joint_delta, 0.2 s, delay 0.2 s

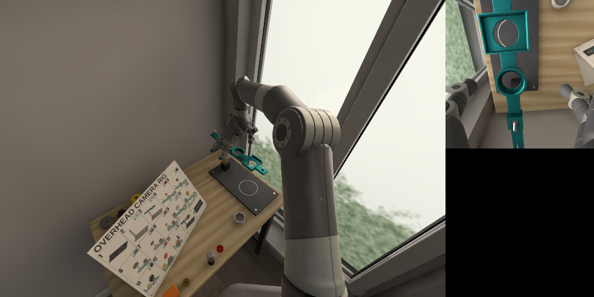R joints -1 39 18 68 -38 91 -137, 701 132 271, -2 0 -100, -62 79 1, 130, tips 0 -79 176, 30 119 162, 0 74 178, -30 125 156. Torso joints 733. Base. Camera 25 162 831, 76 5 -65, 7 -100 0

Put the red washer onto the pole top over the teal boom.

R487355480723593388816471t500512500i500505495m500480500r500499500
